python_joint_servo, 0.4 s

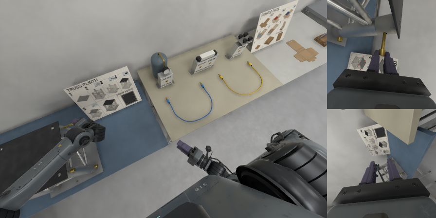R joints -14 53 -92 128 69 4 -68, 204 -128 964, 89 38 -27, -33 11 -94, 34. L joints 65 44 -98 97 -37 -87 40, 596 324 993, 73 57 -39, 49 -4 87, 17. Torso joints 524. Base. Camera 209 -28 1631, 32 -18 -93, -49 -87 0
right.servo_j([-0.247, 0.932, -1.599, 2.235, 1.207, 0.074, -1.191])
right.gripper.move(0.034)
left.servo_j([1.140, 0.763, -1.702, 1.697, -0.644, -1.525, 0.692])
left.gripper.move(0.017)
torso.move(0.524)
base.move(0.000, 0.000, 0.000)

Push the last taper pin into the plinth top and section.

left.servo_j([1.199, 0.798, -1.783, 1.701, -0.626, -1.478, 0.717])
left.gripper.move(0.011)
